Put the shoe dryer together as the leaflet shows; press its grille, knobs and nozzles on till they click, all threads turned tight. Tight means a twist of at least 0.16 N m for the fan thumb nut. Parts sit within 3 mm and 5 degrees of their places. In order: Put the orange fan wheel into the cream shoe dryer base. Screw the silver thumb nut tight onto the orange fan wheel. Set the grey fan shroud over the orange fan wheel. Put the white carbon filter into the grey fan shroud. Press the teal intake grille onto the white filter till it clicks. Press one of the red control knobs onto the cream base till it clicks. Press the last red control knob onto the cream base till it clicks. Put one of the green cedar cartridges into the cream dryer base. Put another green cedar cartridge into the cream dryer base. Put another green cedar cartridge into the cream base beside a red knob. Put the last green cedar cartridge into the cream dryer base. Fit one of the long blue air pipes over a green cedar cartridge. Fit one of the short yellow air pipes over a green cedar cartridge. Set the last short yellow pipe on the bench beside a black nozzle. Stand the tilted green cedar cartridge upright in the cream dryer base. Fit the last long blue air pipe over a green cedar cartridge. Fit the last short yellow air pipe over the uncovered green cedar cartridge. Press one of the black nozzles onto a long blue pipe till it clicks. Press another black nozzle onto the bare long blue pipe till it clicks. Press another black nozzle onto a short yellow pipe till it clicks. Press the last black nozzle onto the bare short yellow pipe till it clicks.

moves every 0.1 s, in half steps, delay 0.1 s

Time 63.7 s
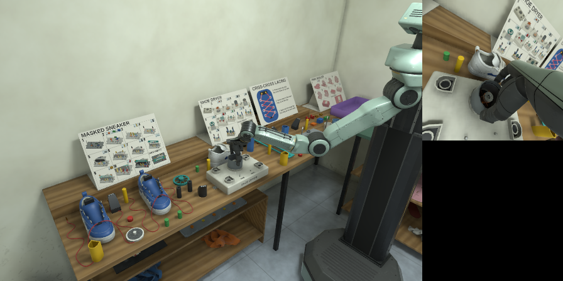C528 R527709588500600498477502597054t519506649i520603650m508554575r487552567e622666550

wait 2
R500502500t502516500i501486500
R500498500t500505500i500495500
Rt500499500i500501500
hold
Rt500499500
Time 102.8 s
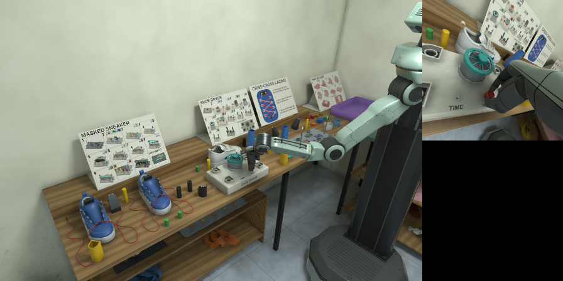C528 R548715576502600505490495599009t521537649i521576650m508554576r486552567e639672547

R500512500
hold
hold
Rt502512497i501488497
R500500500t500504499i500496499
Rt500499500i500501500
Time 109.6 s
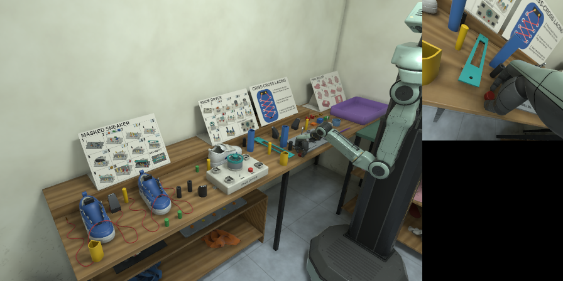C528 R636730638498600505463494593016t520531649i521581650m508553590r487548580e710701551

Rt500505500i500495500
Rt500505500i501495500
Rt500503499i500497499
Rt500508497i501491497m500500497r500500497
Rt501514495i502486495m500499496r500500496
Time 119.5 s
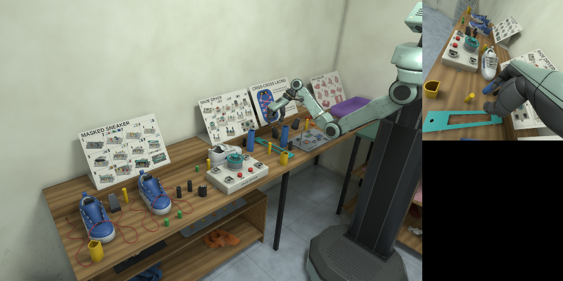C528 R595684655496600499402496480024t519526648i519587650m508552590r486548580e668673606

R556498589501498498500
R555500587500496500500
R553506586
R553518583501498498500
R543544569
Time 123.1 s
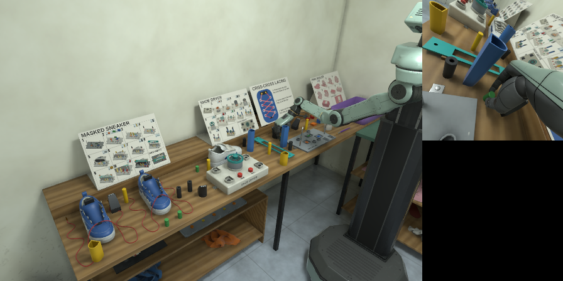C528 R616727688498600499403497474006t519537649i521572650m508553583r486549574e680664623

R508418493500514500500m500500496r500501497
R512416487500518500500
R515414483498520499500m500500497r500501497
R517408483498522499500
R520404480498522499500m500501498r500501498
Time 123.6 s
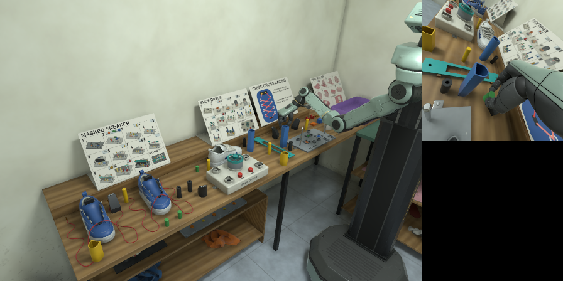C528 R618705685497600500401497490006t519538649i521572650m508553578r486550570e682671617

R522402477498522499500r500501498
R523408475498522499500
R523428475498520499500
R521454478498514499500
R512478487
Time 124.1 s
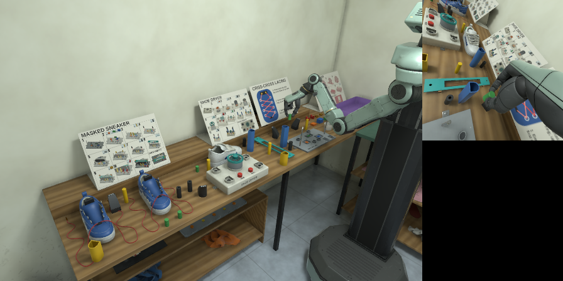C528 R624680679498600501401497511006t519538649i521572650m508554576r486551567e684673615

hold
hold
hold
hold
B501500500
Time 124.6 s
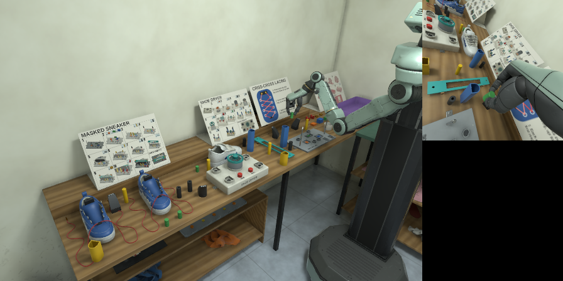C528 R626678678498600501401498513006t519538649i521572650m508554576r486551567e684673615

B505500500
B512500500
B521500500
B528500500
B535500500
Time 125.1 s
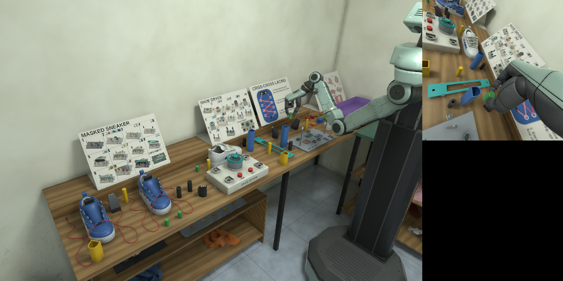C528 R622678675498600500401498513006t519538649i521572650m508554576r486551567e680673612

B541500500
B547500500
B552500500
B556500500
B558500500
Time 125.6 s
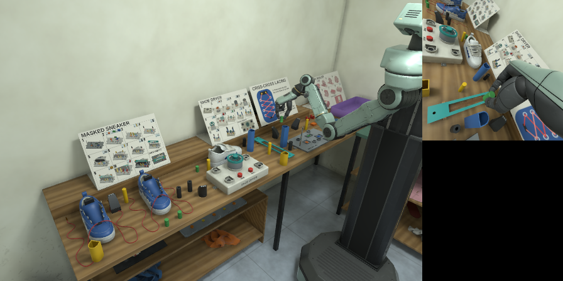C528 R603678660498600500401498513006t519538649i521572650m508554576r486551567e661673598

B560500500
B561500500
B562500500
B561500500
B558500500
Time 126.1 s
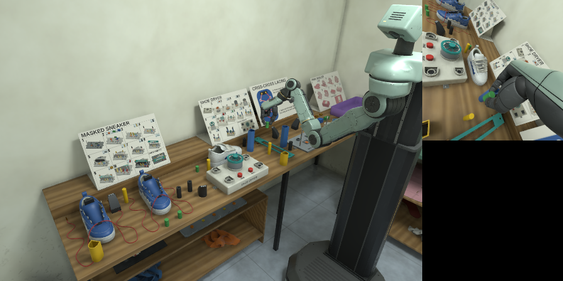C528 R579678641498600501401498513006t519538649i521572650m508554576r486551567e634673577

B555500501
B550500501
B545500500
B540500500
B534500500
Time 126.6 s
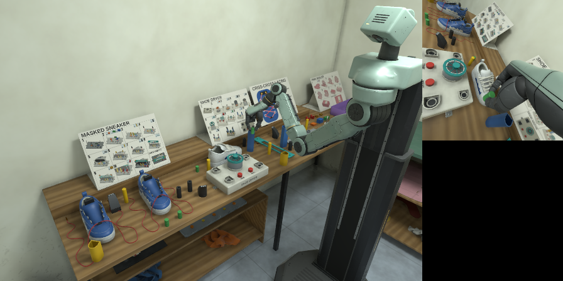C528 R552678621498600501401498513006t519538649i521572650m508554576r486551567e611673559

B526500500
B518500500
R503498502499500502500 B511500500
hold
hold
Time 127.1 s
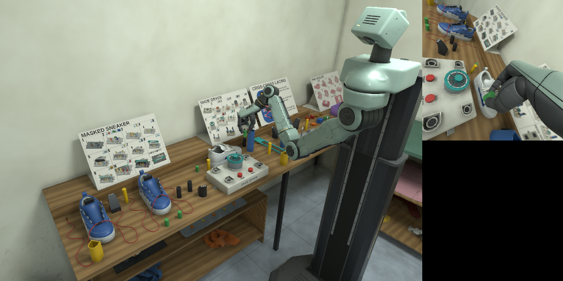C528 R542678613498600501401498513006t519538649i521572650m508554576r486551567e600673551

R506540495
R509582487
R507600483
R505594489500502500500
R505578494
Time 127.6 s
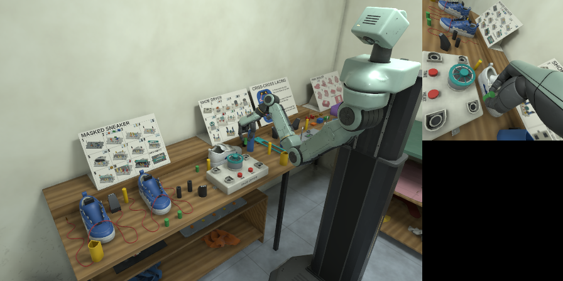C528 R543692611498600500401498513006t519538649i521572650m508554576r486551567e604680544

R504558498
R501538498
R500522500
R500510500
hold
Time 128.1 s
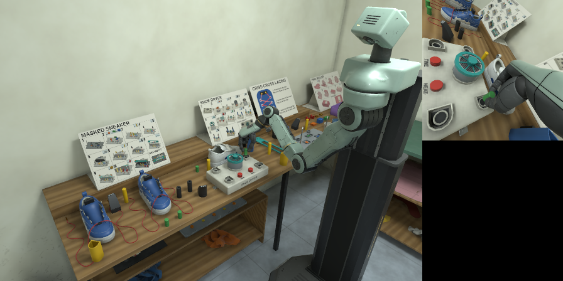C528 R544707610498600500401498514006t519538649i521572650m508554576r486551567e606684538

R500500500
hold
hold
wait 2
R504512501499500502500
R508524503
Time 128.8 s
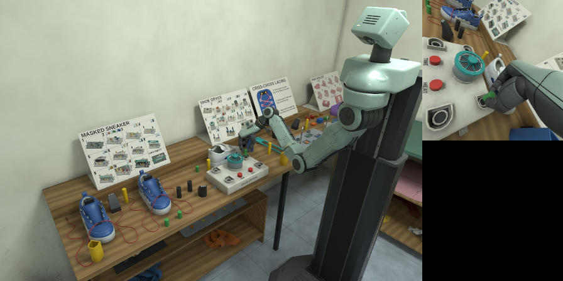C528 R544707610498600500401498514006t519538649i521572650m508554576r486551567e606684538

R506518505
R502506501
R500508500
R500514500
R500514500
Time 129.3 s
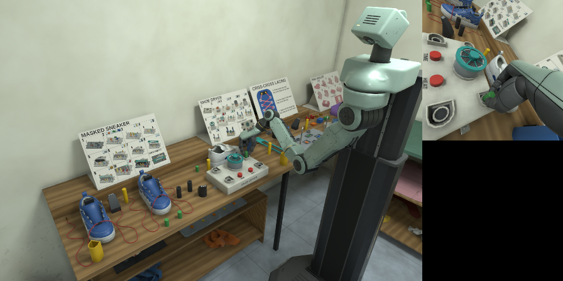C528 R545712611497600499401497514006t519538649i521572650m508554576r486551567e607685537

R501510498
hold
R500502500
hold
hold
